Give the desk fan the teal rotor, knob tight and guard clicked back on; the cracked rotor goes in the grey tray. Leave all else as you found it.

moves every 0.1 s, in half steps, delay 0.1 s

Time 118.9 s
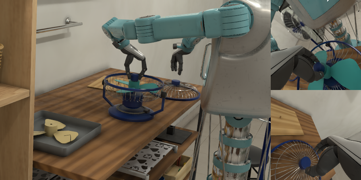C517 R568638799500600500472500596060t515509624i521584625m504584625e637553791 L513626705500600500401500486025t515474624i522433626m504435625e523565647

hold
hold
Lt502485496
Lt501493498i499506498m500503499
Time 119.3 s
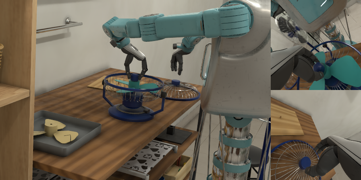C517 R568638799500600500472500596060t515509624i521584625m504584625e637553790 L514626705500600500401500489025t515475624i522433626m504435625e524565648

L498500499500496500500t500501500i500499500m500499500
L498500499500476500500
L498500499500452500500t500501500i500498500m500498500
L498500499500424500500t500502500i500498500m500498500e448512396
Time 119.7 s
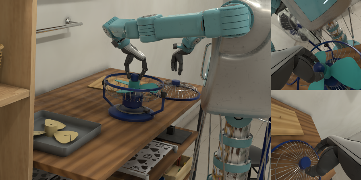C517 R568638799500600500472500596060t515509624i521584625m504584625e637553790 L513626705499600500402499478029t515476624i522431626m504433626e522565645

L498500499500402500500t500503500i500497500m500497500
L501500498503394499500t500505500i500494499m500492499
L500500500503394499500t500503500i499495499e470486400
L500500500503404499500i499497500m500496500
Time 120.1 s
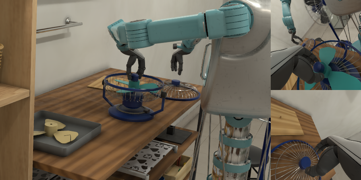C517 R568638799500600500472500596060t515509624i521584625m504584625e637553790 L513626705499600499438499422038t514480624i522427625m504428625e512568623

L502498501502414501500i499500500
L504500499503420499500e492482468
L504500499501420498500t501500500i500501500e502522475
L502502501501416498500e514564486
